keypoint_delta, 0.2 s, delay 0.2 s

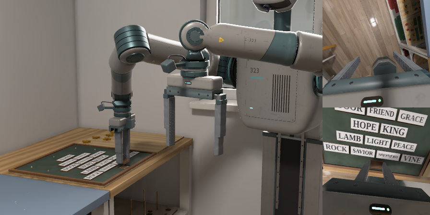R -148 532 1845, 0 100 0, 40 0 92, 45. L 77 300 1153, 0 100 0, -78 0 62, 128. Camera 572, 0 18 98, 100 0 0

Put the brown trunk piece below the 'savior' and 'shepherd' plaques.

R503505490505499509498499491 L500500500499500500500500500
